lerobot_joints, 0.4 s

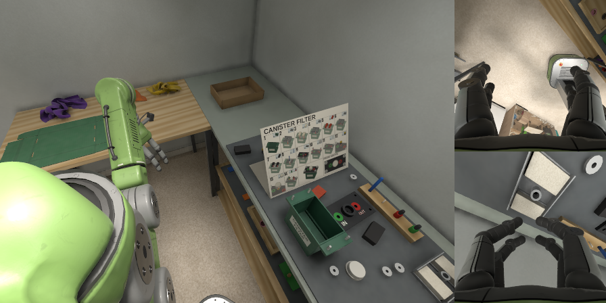R joints 35 23 34 55 140 124 21, 563 -518 921, 21 -8 -98, 16 99 -4, 20, tips 18 -19 146, 18 17 145, -18 16 145, -18 -17 145. L joints 46 -8 96 30 107 163 151, 383 506 1020, 0 0 -100, 0 -100 0, 126, tips 18 74 147, 18 -74 147, -18 -74 147, -18 74 147. Torso joints 713. Base. Camera 104 36 1558, 60 31 -74, 46 -89 0
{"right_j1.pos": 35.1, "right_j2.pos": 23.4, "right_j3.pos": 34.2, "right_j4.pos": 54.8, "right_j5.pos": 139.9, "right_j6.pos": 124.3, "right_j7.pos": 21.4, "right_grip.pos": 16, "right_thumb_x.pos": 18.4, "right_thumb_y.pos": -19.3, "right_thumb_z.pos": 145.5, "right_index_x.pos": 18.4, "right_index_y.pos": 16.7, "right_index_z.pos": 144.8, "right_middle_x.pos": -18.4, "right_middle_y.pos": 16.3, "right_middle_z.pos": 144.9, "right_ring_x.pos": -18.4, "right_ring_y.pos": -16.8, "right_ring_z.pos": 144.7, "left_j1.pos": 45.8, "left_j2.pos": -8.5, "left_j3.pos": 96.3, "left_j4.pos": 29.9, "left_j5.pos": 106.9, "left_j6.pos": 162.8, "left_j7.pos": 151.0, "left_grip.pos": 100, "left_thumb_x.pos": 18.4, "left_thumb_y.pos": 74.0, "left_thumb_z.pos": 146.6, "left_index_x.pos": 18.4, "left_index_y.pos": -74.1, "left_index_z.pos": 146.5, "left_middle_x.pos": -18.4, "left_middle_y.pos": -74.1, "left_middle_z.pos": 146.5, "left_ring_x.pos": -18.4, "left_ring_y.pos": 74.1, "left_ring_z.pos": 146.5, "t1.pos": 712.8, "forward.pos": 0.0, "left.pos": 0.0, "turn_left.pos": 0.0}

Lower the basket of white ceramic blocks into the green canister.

{"right_j1.pos": 35.1, "right_j2.pos": 19.8, "right_j3.pos": 32.8, "right_j4.pos": 61.3, "right_j5.pos": 142.8, "right_j6.pos": 120.3, "right_j7.pos": 36.4, "right_grip.pos": 23, "right_thumb_x.pos": 18.4, "right_thumb_y.pos": -23.3, "right_thumb_z.pos": 146.7, "right_index_x.pos": 18.4, "right_index_y.pos": 23.0, "right_index_z.pos": 146.5, "right_middle_x.pos": -18.4, "right_middle_y.pos": 22.9, "right_middle_z.pos": 146.4, "right_ring_x.pos": -18.4, "right_ring_y.pos": -22.8, "right_ring_z.pos": 146.2, "left_j1.pos": 45.8, "left_j2.pos": -8.4, "left_j3.pos": 96.3, "left_j4.pos": 29.9, "left_j5.pos": 106.9, "left_j6.pos": 162.8, "left_j7.pos": 151.1, "left_grip.pos": 100, "left_thumb_x.pos": 18.4, "left_thumb_y.pos": 74.0, "left_thumb_z.pos": 146.6, "left_index_x.pos": 18.4, "left_index_y.pos": -74.1, "left_index_z.pos": 146.5, "left_middle_x.pos": -18.4, "left_middle_y.pos": -74.1, "left_middle_z.pos": 146.5, "left_ring_x.pos": -18.4, "left_ring_y.pos": 74.1, "left_ring_z.pos": 146.5, "t1.pos": 712.8, "forward.pos": -0.2, "left.pos": 0.1, "turn_left.pos": 0.0}
